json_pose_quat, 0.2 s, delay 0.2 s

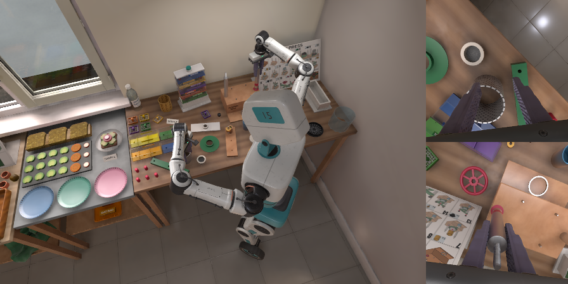R 352 -614 247, 0 0 -100, 57 82 0, 26. L 504 58 128, 0 0 -100, -10 100 0, 57. Base. Camera -25 606 1391, 29 -46 -84, -89 -46 -5
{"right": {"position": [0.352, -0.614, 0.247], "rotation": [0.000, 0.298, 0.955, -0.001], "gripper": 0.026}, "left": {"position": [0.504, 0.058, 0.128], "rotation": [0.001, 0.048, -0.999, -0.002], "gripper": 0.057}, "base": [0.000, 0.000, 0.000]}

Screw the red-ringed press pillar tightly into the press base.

{"right": {"position": [0.352, -0.613, 0.244], "rotation": [0.000, 0.207, 0.978, -0.001], "gripper": 0.019}}
